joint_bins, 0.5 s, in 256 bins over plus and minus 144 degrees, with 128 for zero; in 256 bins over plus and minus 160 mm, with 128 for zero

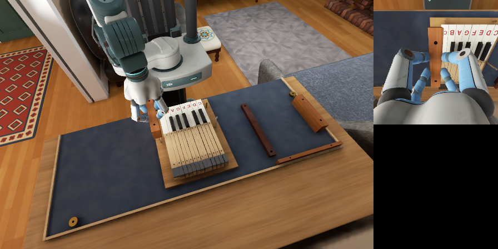R joints 75 -86 -7 134 0 53 -33, 352 -112 153, 0 0 -100, 72 70 0, 38, tips 0 -29 156, 29 0 157, 0 29 157, -29 0 157. Torso joints 540. Base. Camera 751 -75 621, -55 11 -83, 29 96 -6

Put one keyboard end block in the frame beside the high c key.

128 128 129 129 128 126 128 38 128 128 128 128 128 128 128 128 128 128 128 128 128 128 128 128
